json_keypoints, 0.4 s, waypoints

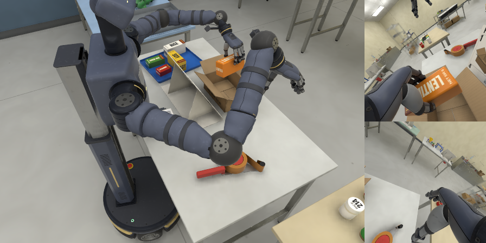R 586 -216 445, 0 0 -100, 100 0 0, 96, tips 15 -12 123, 21 106 124, 4 106 125, -13 107 122, -28 104 102. L 586 234 256, 3 -24 -97, -42 88 -23, 52, tips 14 -7 124, 21 -74 126, 4 -74 125, -13 -75 121, -28 -88 110. Base. Camera 155 -809 1024, 10 66 -75, 98 -18 -3
{"right": {"points": [586.0, -216.3, 564.9, 528.0, -216.3, 444.9, 644.0, -216.4, 444.8], "thumb": [15.0, -12.0, 123.1], "index": [21.1, 105.6, 124.2], "middle": [4.0, 106.3, 125.3], "ring": [-12.5, 106.7, 121.6], "little": [-28.1, 104.4, 102.2]}, "left": {"points": [582.2, 262.2, 372.4, 570.5, 265.5, 247.7, 600.6, 202.3, 263.9], "thumb": [14.5, -7.3, 124.4], "index": [20.7, -74.0, 125.7], "middle": [3.6, -74.3, 125.4], "ring": [-12.9, -74.5, 121.3], "little": [-27.6, -87.6, 109.7]}, "base": [0.0, 0.0, 0.000]}

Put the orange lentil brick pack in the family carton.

{"right": {"points": [585.1, -217.0, 565.1, 527.1, -216.9, 445.1, 643.1, -216.9, 445.0]}, "left": {"points": [603.7, 202.3, 331.1, 596.5, 228.9, 210.8, 611.9, 173.6, 211.3], "thumb": [17.3, -44.1, 117.7], "index": [20.1, -53.2, 120.4], "middle": [4.1, -63.0, 122.4], "ring": [-12.6, -70.5, 120.6], "little": [-27.5, -87.5, 109.8]}}
